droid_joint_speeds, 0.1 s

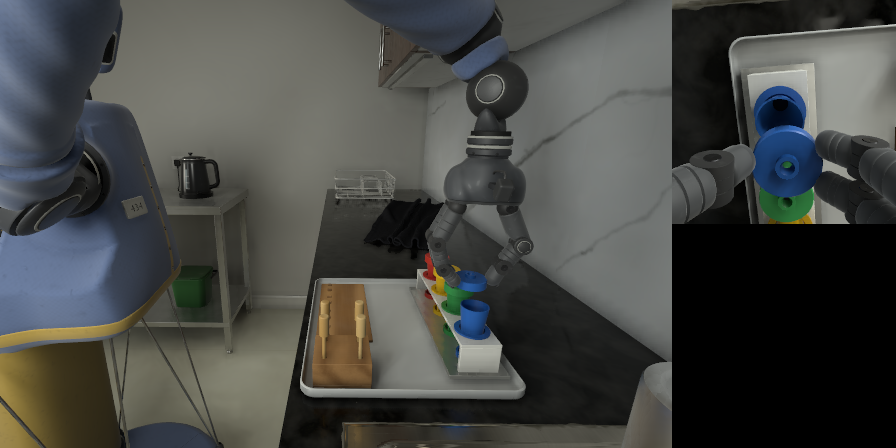R joints 135 40 -133 97 -76 31 -28, 785 -360 1009, -1 0 -100, -97 24 1, 40, tips 0 -31 176, 15 30 178, -15 32 177. Torso joints 530. Base. Camera 525 -839 1219, 9 96 -26, 100 -9 1

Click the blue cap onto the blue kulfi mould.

[0.02, 0.00, -0.04, -0.01, 0.03, 0.02, 0.05, 0.83, 0.000, 0.000, 0.000, 0.000, 0.000, 0.000, 0.000, 0.000, 0.000, -0.005, 0.000, 0.000, 0.00]
